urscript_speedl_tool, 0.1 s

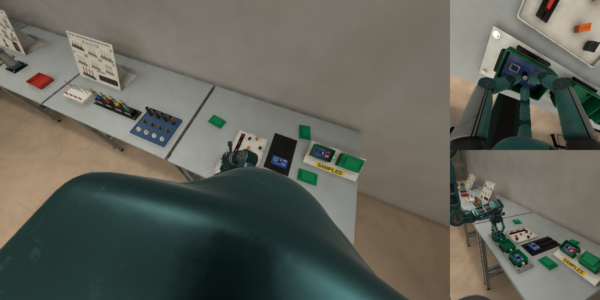R 36 796 273, 3 100 5, 90 -1 -43, 18, tips 0 -17 153, 15 8 152, -15 9 152. Base. Camera 859, 0 90 43, 100 0 0

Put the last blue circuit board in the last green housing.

speedl(in_tool([0.027, 0.032, -0.038, -0.01, 0.00, 0.17]), a=5)
rq_move(218)
set_thumb([0.000, 0.000, 0.000])
set_index([0.000, 0.000, 0.000])
set_middle([0.000, 0.000, 0.000])
set_base([0.000, 0.000, 0.00])
